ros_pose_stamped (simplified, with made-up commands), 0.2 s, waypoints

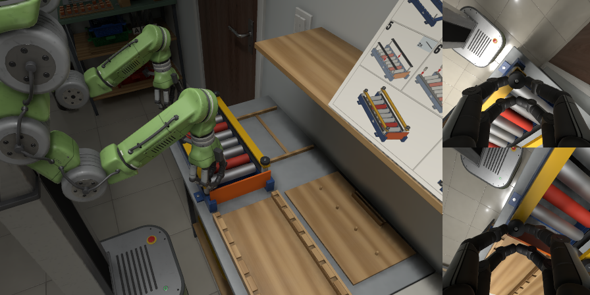R 365 -216 113, 4 -6 -100, 85 53 0, 23, tips 18 -19 146, 18 20 146, -18 6 142, -18 -6 142. L 368 184 113, 4 -5 -100, 77 64 0, 22, tips 18 19 146, 18 -19 146, -18 -6 142, -18 6 142. Base. Camera 190 -795 799, 25 69 -68, 92 -38 -5
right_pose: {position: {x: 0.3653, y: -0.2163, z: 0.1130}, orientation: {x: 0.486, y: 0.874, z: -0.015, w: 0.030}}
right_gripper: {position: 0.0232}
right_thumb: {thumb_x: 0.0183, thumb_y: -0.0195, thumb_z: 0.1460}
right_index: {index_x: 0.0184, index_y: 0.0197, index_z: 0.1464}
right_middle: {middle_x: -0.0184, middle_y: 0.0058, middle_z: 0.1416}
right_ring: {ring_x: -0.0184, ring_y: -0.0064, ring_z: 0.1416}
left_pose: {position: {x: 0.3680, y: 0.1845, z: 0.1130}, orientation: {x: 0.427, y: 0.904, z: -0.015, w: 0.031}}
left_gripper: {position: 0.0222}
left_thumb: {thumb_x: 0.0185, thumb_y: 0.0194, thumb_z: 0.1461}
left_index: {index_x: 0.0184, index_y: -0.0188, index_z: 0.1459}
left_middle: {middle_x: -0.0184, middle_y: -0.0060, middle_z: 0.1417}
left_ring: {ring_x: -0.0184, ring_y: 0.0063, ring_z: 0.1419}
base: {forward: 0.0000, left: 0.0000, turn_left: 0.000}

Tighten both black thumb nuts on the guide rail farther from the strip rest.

right_pose: {position: {x: 0.3565, y: -0.2185, z: 0.1123}, orientation: {x: 0.684, y: 0.728, z: -0.022, w: 0.025}}
right_gripper: {position: 0.0083}
right_thumb: {thumb_x: 0.0184, thumb_y: -0.0067, thumb_z: 0.1409}
right_index: {index_x: 0.0184, index_y: 0.0007, index_z: 0.1390}
right_middle: {middle_x: -0.0184, middle_y: -0.0002, middle_z: 0.1390}
right_ring: {ring_x: -0.0184, ring_y: -0.0013, ring_z: 0.1386}
left_pose: {position: {x: 0.3598, y: 0.1815, z: 0.1123}, orientation: {x: 0.638, y: 0.769, z: -0.022, w: 0.026}}
left_gripper: {position: 0.0074}
left_thumb: {thumb_x: 0.0184, thumb_y: 0.0069, thumb_z: 0.1415}
left_index: {index_x: 0.0184, index_y: -0.0002, index_z: 0.1383}
left_middle: {middle_x: -0.0184, middle_y: -0.0006, middle_z: 0.1394}
left_ring: {ring_x: -0.0184, ring_y: 0.0009, ring_z: 0.1394}
base: {forward: 0.0000, left: 0.0001, turn_left: 0.000}
